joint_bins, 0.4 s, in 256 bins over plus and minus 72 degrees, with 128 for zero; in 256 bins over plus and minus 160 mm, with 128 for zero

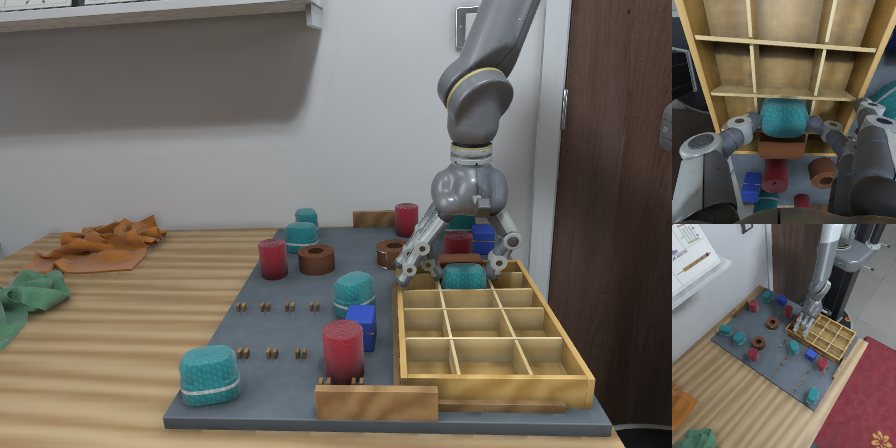R joints -16 36 6 120 -26 28 23, 492 147 84, 3 -7 -100, 99 14 2, 63, tips 0 -44 176, 30 99 175, 0 42 178, -30 102 174. Torso joints 810. Camera 504 932 423, 23 -92 -31, -97 -22 -6

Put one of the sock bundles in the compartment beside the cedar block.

128 128 128 128 128 128 128 120 128 115 130 128 128 128 128 146 130 128 124 131 128
